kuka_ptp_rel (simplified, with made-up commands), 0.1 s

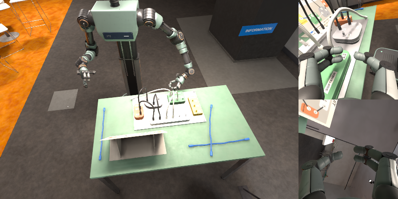R joints -14 11 129 51 -31 -59, 533 -161 421, 90 44 -1, -17 36 92, 23, tips 0 -20 129, 12 19 131, -12 20 131. L joints -30 44 58 143 -72 -64, 258 424 86, 55 -74 -38, -84 -47 -28, 23, tips 0 21 130, 12 -19 130, -12 -20 131. Torso joints 887. Base. Camera 1260 332 1188, -62 -7 -78, -6 100 -4

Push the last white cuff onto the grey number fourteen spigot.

L: PTP_REL {A1 -0.67, A2 0.12, A3 1.33, A4 -1.54, A5 0.30, A6 -2.39}
L: GRIP(23.3)
